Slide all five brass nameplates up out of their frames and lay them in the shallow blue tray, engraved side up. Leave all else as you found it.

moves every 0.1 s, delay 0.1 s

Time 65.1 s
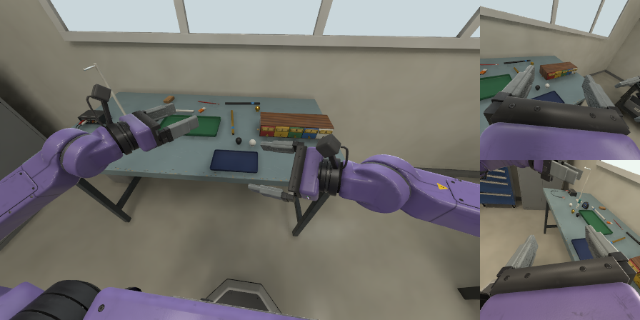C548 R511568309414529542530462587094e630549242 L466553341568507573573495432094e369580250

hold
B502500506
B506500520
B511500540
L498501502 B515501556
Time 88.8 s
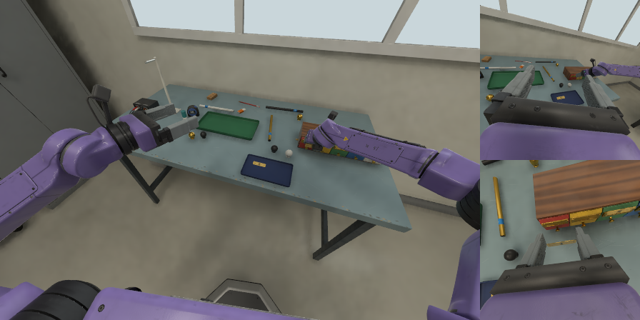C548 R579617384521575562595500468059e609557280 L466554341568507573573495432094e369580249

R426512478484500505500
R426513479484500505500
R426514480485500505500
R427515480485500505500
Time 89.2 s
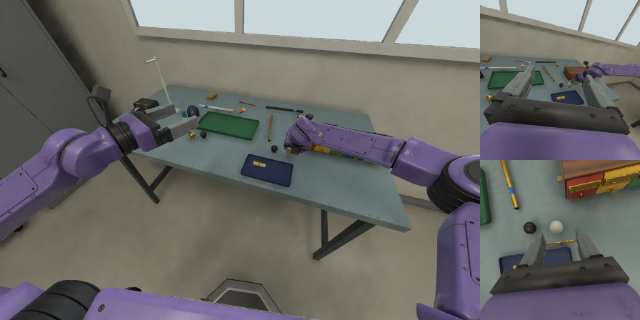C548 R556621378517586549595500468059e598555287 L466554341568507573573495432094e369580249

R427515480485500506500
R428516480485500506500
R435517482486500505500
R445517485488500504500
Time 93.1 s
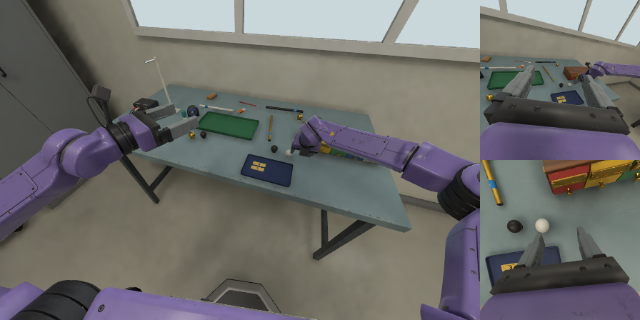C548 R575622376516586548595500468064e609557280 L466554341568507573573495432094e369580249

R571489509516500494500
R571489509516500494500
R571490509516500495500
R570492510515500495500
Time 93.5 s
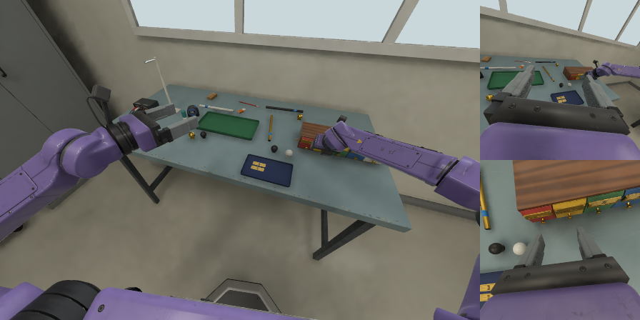C548 R597619379521575562595500468064e619559270 L466554341568507573573495432094e369580249

R565494510514500495500
R556497511512500495500
R543499510510500496500
R531500509508500497500
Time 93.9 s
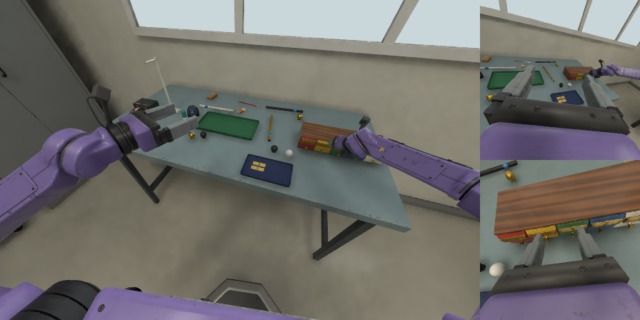C548 R615617383524565572595499468064e624563265 L466554341568507573573495432094e369580250

R519501506
R511501505
R504501503
hold
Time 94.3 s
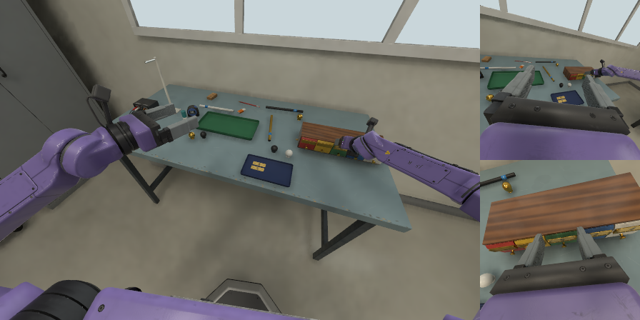C548 R620618384525562574595500468064e624564264 L466554341568507573573495432094e369580249

hold
hold
R502506504
R504511508
R504513509
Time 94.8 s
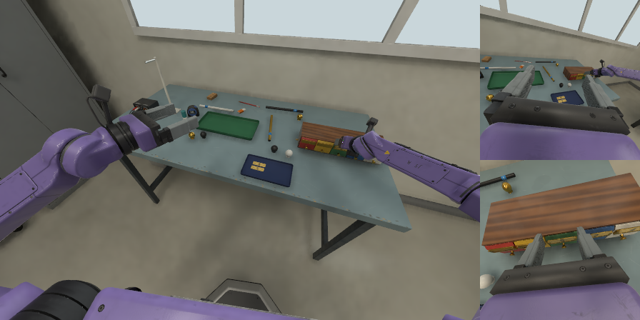C548 R621618385525562575595500468064e624565265 L466554341568507573573495432094e369580250

R503511507
R501506504501500500500
hold
hold
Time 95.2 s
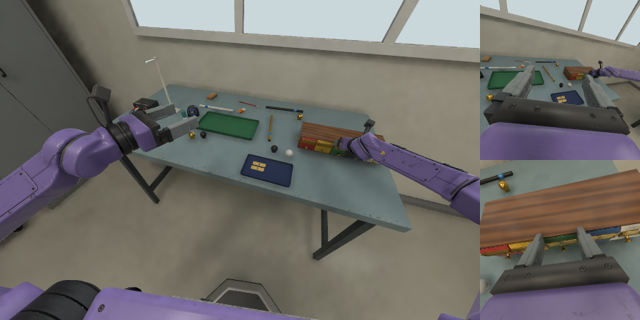C548 R622621387525561575595500468064e623566267 L466553341568507573573495432094e369580250

R501502501500500500488
hold
R500502500
hold
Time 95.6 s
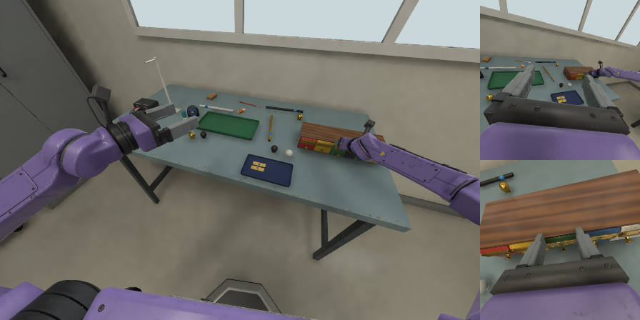C548 R622621388525561575595500468059e623566267 L466554341568507573573495432094e369580250

R500502500499500500493
hold
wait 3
R500499500
R500496500
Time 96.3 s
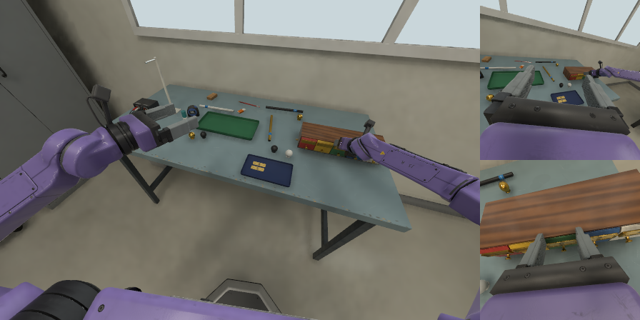C548 R622621387525561575595500468059e623566267 L466554341568507573573495432094e369580250

R500491500
R500487500
R500484499
R499484499
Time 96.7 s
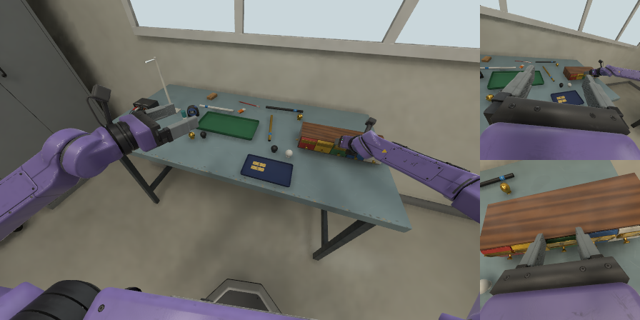C548 R621618387525562575595500468059e623564266 L466554341568507573573495432094e369580249

R492484495499500501500
R482486491497500501500
R465490486494500502500
R451494483491500503500
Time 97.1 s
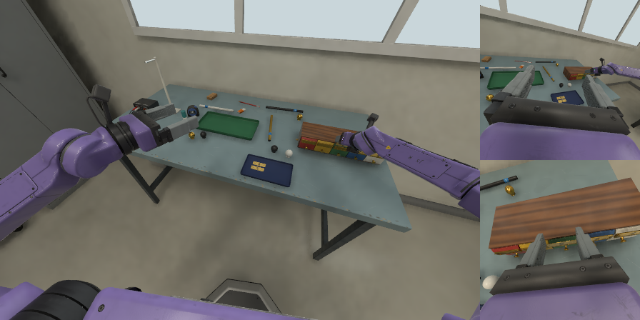C548 R617614385525563573595500468059e623562265 L466554341568507573573495432094e369580249

R439499481489500503500e491489510
R432502481488500504500
R429505481488500504500
R428507482488500504500
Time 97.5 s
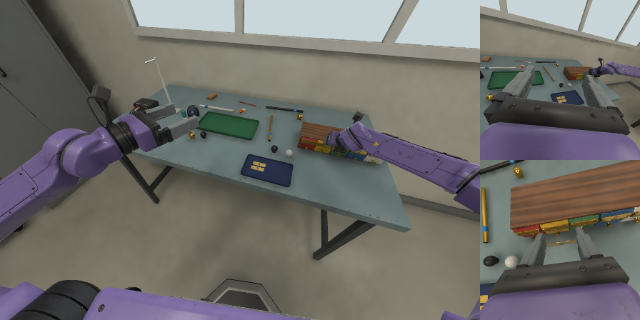C548 R598614379522572565595500468059e620558269 L466554341568507573573495432094e369580249

R428509482488500504500
R428510483487500504500
R428511483487500504500
R428512483487500504500
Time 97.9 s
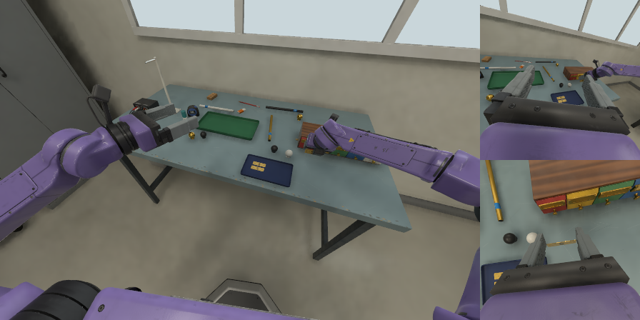C548 R575617374519581555595500468059e612555276 L466554341568507573573495432094e369580249

R428513483488500504500
R428514484488500504500
R428515484488500504500
R428516484488500505500
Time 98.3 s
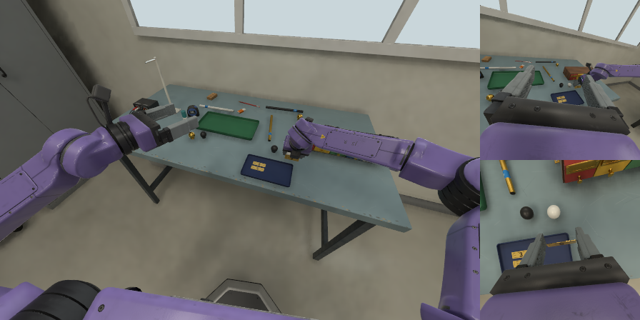C548 R553621369516588544595499468059e601554285 L466554341568507573573495432094e369580249

R428516484488500505500
R430517484489500505500
R437517486490500504500
R447517488491500503500
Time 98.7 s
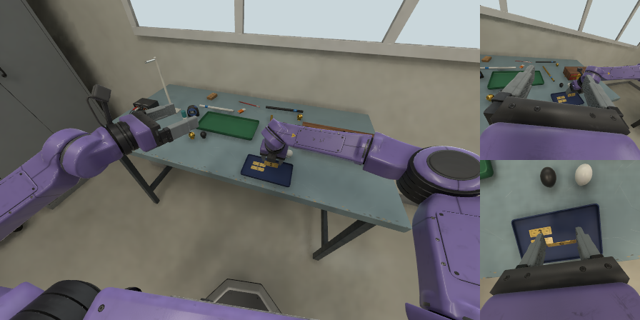C548 R531626364511594533595500468059e587556293 L466554341568507573573495432094e369580249

R462515492493500502500
R475512494495500502500
R487508497
hold
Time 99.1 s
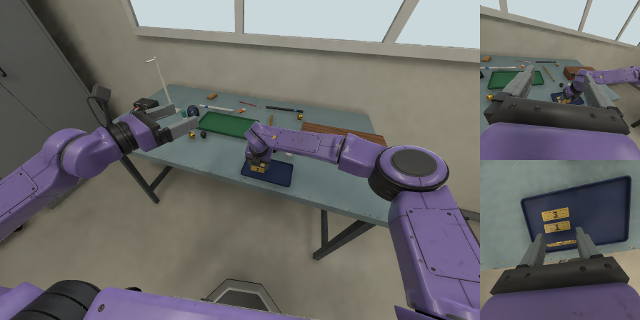C548 R521630362509596526595500467059e579559295 L466554341568507573573495432094e369580249

hold
hold
hold
R499509501495500502500
R499517501490500504500
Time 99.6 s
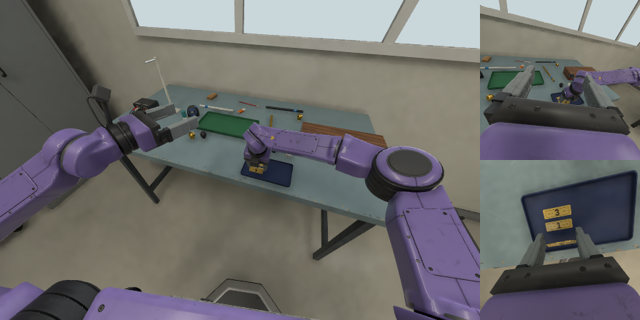C548 R521631362509596526595500467059e579560296 L466554341568507573573495432094e369580249

R499521503487500505500
R500519504488500504500
R501513505491500503500
R501509504494500502510
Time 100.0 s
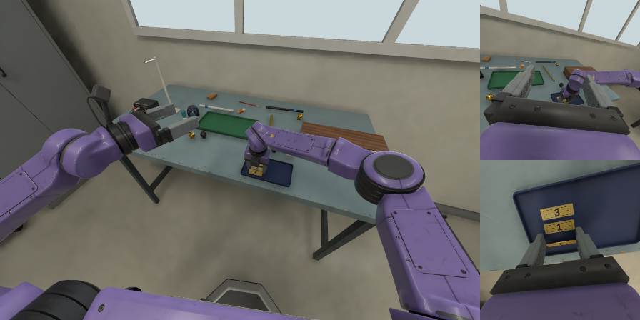C548 R520637363504599513595500467059e575565297 L466554341568507573573495432094e369580249

R501506502497500501505
hold
R501501501
hold
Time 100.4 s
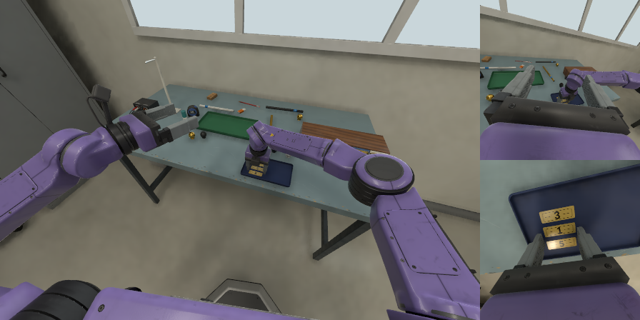C548 R521639364504599510595500467064e574567297 L466554341568507573573495432094e369580249

hold
hold
R504495501501500500500
R511489501503500499500
R525483502506500498500
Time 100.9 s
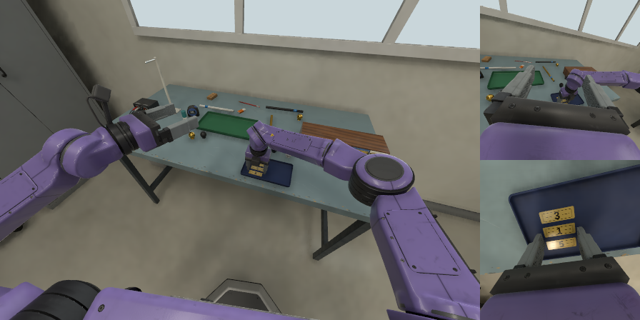C548 R521638364504599510595500467064e575566297 L466554341568507573573495432094e369580249

R539480503508500497500
R555479505510500497500
R565480506512500496500
R572481507513500496500
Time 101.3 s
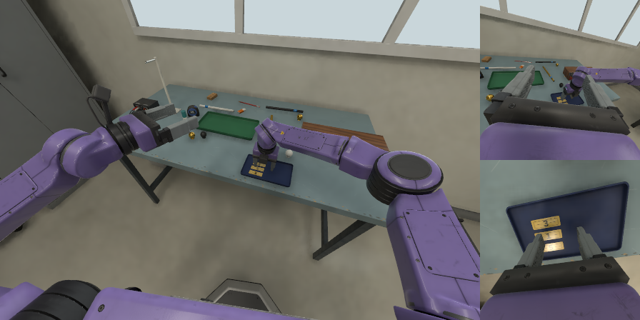C548 R533632365506598519595500468064e587561293 L466554341568507573573495432094e369580249

R575483507513500495500
R575484507513500495500
R576485507513500495500
R576486507514500495500
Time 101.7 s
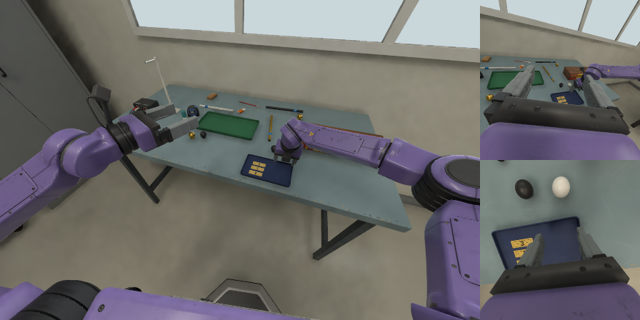C548 R556627367511594533595500468064e603557284 L466554341568507573573495432094e369580249

R577486507514500495500
R576488507514500495500
R576488508514500495500
R576490508514500495500
